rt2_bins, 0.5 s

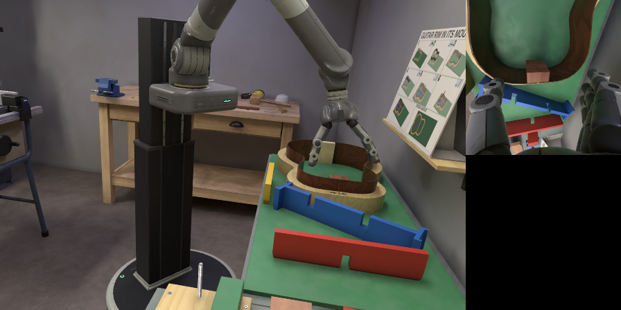R 601 190 1019, 24 4 -97, 77 60 22, 152, tips 0 -91 177, 30 92 178, 0 88 178, -30 92 178. Base. Camera 1114 -776 1346, -68 66 -32, 68 73 7

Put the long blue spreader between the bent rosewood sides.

0 132 123 129 135 128 106 37 128 141 128 128 115 128 128 114 128 128 115 128 128 128 128
